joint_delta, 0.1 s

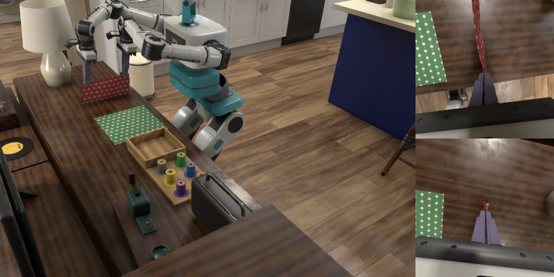R joints 113 18 -108 73 106 -86 49, 560 -117 870, 11 -7 -99, 4 -100 7, 2. L joints 104 -5 -84 90 97 -91 98, 366 -125 870, 11 -7 -99, 4 -100 8, 2. Torso joints 200. Base. Camera 955 1580 1659, -45 -70 -55, -85 52 3

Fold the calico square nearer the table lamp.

R492409472460472471536498 L460610499629460583527498 B500500500
